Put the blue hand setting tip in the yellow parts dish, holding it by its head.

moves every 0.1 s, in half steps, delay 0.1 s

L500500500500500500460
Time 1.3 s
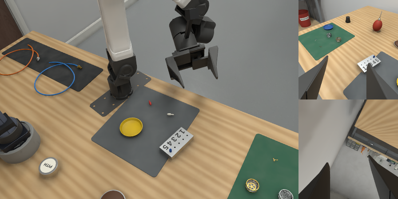C548 R420597216571534438531564570075 L522599346514539409401503486075

L498502498503506493460
L491502494507516484460
L485504489512528471469
L482506481516538460500
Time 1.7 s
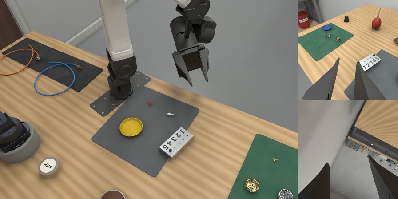C548 R420597216570534438531564570075 L521599346511540409401509492022

L479510478518546451500
L474512475521550446500
L474512475523552444500
L474510475522552442500
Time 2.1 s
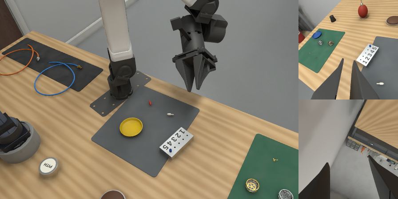C548 R420597216570534438531564570075 L516601342497550413411539525019

L476510474522552442500
L478510474522554440500
L478512474522554440500
L478512474522554440500
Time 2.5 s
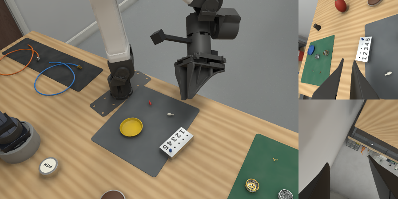C548 R420597216570534438531564570075 L511603337490563423442559556019

L478512474522552442500
L480510472522552442500
L482510471520552442500
L482510471520554442500
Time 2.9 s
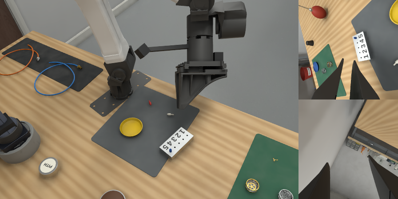C548 R420597216570534438531564570075 L507605334490574434480563575019

L482512473520552442500
L484512473522552442500
L484514473520552442500
L484518475520552442500
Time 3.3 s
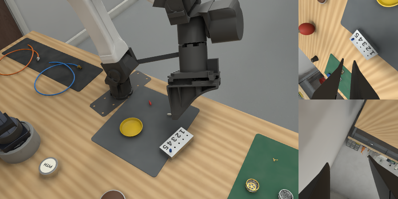C548 R420597216570534438531564570075 L504608329499585447532550581019

L484522475523552444500
L485522477522552442500
L489524478521550444500
L494526481520546449500
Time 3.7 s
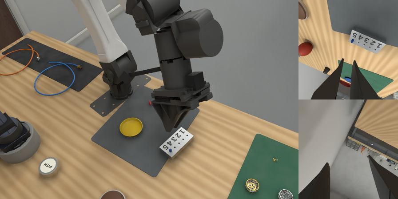C548 R420597216570534438531564570075 L501611325512589455565527571019

L499524486516538458500
L500520490513530466500
L501512496510520478500
hold
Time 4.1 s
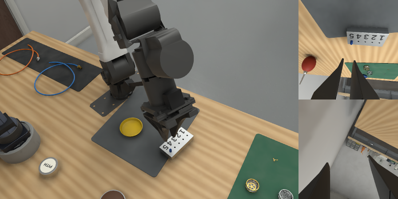C548 R420597216570534437531564570075 L501615323524588460584502555019

hold
L500502500
hold
L500514500500502500500
L500534502
L498548502
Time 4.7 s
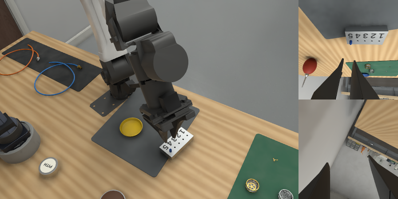C548 R420597216570534438531564570075 L501616322525588460584500554019

L498554502
L500546500498500500500
L500538500
L498526500
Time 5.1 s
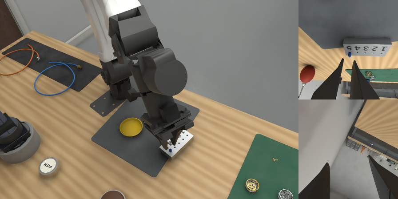C548 R420597216570534438531564570075 L501623323525588460585501553019

hold
hold
L500504502500500502500
hold
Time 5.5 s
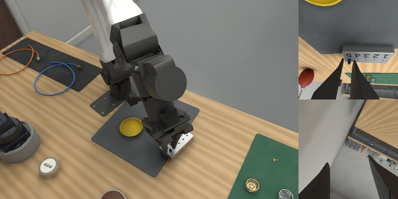C548 R420597216570534438531564570075 L501626323525588459585501553019

hold
L502504500
L506504499
L506506499
hold
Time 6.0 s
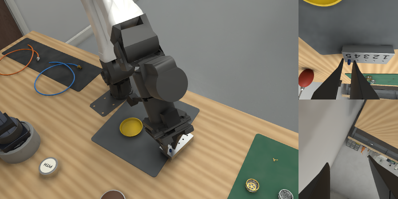C548 R420597216570534438531564570075 L501626323524588459585501553019

hold
L504504499502500500488
hold
L504504501
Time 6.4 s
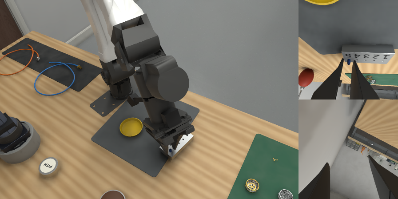C548 R420597216570534438531564570075 L501627322524588459585502553014

L502504502500500500497
hold
hold
L502504502502500500506
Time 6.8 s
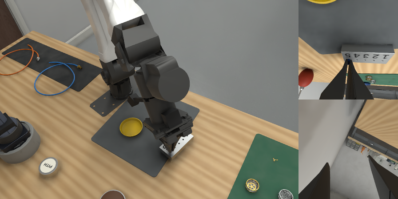C548 R420597216570534438531564570075 L502627322524588459585502553005

hold
hold
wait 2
L502494502
L502484500
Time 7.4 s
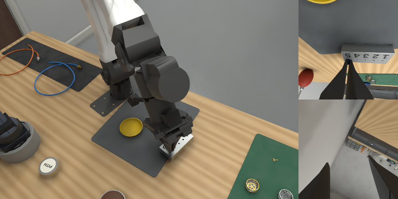C548 R420597216570534438531564570075 L502626322524588459585501553005

L502472500
L501464504
L491462514500494498500
L475464528500488500500
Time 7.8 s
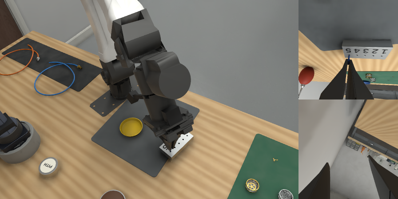C548 R420597216571534438531564570075 L501623323524589460585501553005

L454470543500480500500
L438476554500474502500
L424490563502470502500
L419502572505470503500
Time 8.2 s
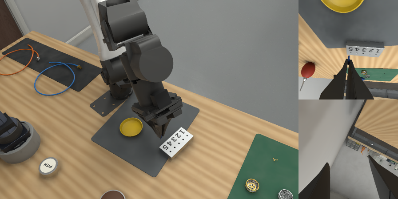C548 R420597216570534438531564570075 L494617330528588462578502563005

L421514572507470503500
L431520568507472503500
L448526552504476501500
L465526538504480501500
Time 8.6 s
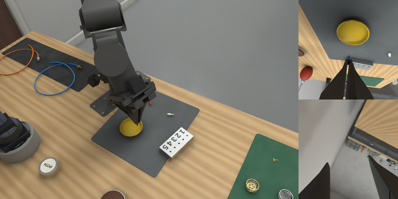C548 R420597216570534438531564570075 L480619341532589469567502574005

L482520522
hold
hold
hold
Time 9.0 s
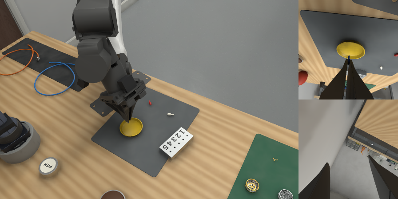C548 R420597216570534438531564570075 L478622344534590472562502578005

L505510503
L513518501
L514524499
L512524498
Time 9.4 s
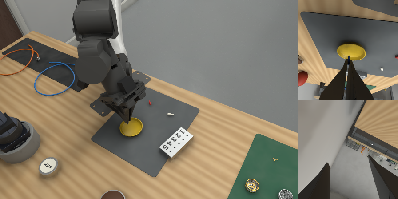C548 R420597216570534438531564570075 L478623344533590473562501579005

L506522499
L502516498
hold
L500506500500500500500
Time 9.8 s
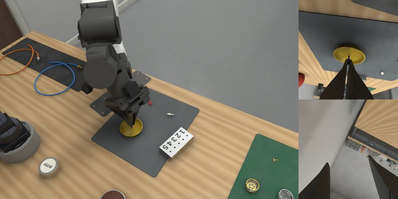C548 R420597216570534438531564570075 L480627343534590472561501579005

hold
hold
L500504502502500500515
hold
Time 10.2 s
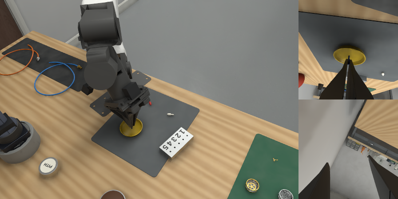C548 R420597216570534438531564570075 L480627343534590472561501579005

hold
L500502502
hold
hold
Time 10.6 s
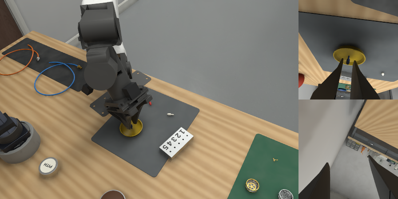C548 R420597216570534438531564570075 L480627343534590472561501579020

L497478503500500500520
L493452506
L482420512
L472402520
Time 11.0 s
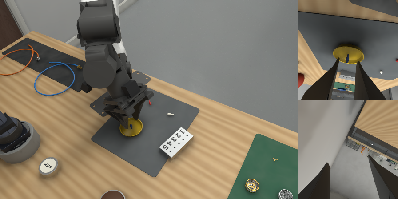C548 R420597216570534438531564570075 L479623344534590473562501579040

L461398529
L458412533
L469440527
L485470517
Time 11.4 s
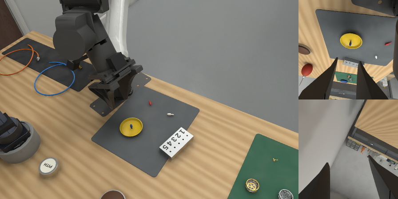C548 R420597216571534438531564570075 L472607348533590471562502578040

hold
hold
hold
hold
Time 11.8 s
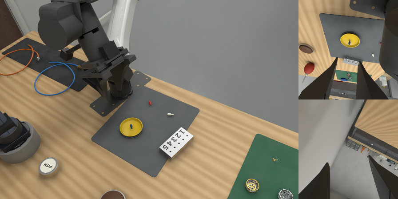C548 R420597216570534438531564570075 L472605350534590472562501578040

hold
hold
hold
hold
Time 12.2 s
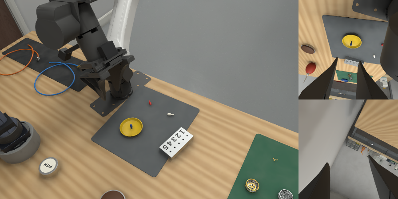C548 R420597216570534438531564570075 L471605350534590472562501578040

hold
hold
hold
hold
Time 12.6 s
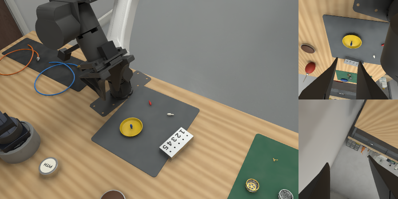C548 R420597216570534438531564570075 L471605350534590472562501579040

hold
hold
hold
hold
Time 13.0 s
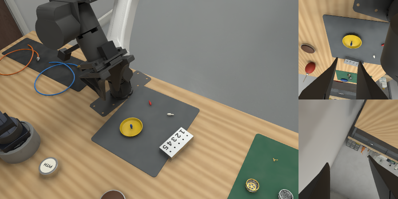C548 R420597216570534438531564570075 L471605350534590472562501579040

done
